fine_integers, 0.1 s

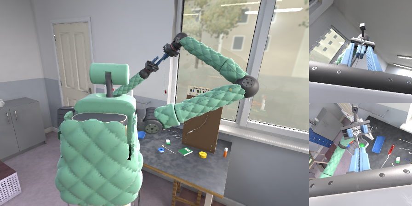R 463 -319 809, 61 49 -62, 41 -87 -29, 1. L 525 -287 799, -45 -59 67, -49 79 37, 30. Base. Camera -809 -240 856, 95 -2 -30, -1 -100 4
46273,-31941,80882,-24583,-3754,-10492,144,52496,-28731,79901,5541,-6377,3763,3045,0,0,0

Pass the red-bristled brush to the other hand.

46279,-31944,80878,-24606,-3760,-10491,34,52522,-28736,79885,5543,-6374,3764,3045,-1236,-155,-988
